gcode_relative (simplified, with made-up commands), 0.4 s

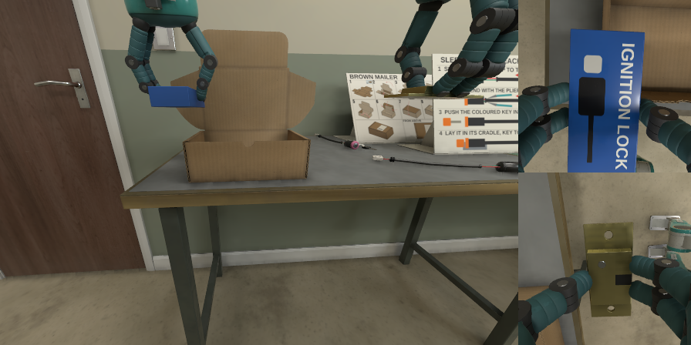R 415 -226 966, 0 1 -100, -100 0 0, 28, tips 0 -18 145, 12 27 146, -12 27 145. L 532 102 963, 25 1 -97, 1 -100 0, 48, tips 0 32 145, 12 -33 146, -12 -32 146. Base. Head -4 20. Camera 188 -6 942, 94 -6 -34, -7 -100 0

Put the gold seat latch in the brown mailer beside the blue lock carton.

T1 G91 G1 X0.0 Y0.0 Z0.0 A0.0 B0.0 C0.0 S13.1
T2 G91 G1 X49.7 Y-65.0 Z-33.7 A0.0 B0.0 C0.0 S32.8
